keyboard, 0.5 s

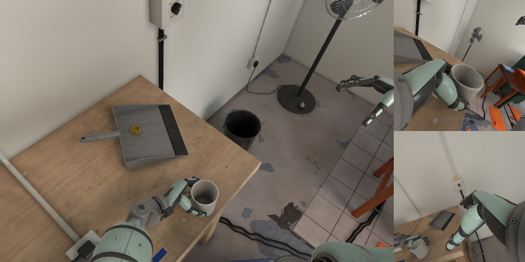R 474 551 526, -80 54 -26, -41 -18 89, 96, tips 15 -12 123, 21 106 124, 4 106 125, -13 107 122. L 100 826 354, 83 55 -5, -5 -1 -100, 69, tips 15 -6 124, 21 -90 126, 4 -90 125, -13 -89 122. Camera 889, 8 80 59, 100 -10 0

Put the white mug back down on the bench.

L> f16 s1 x15
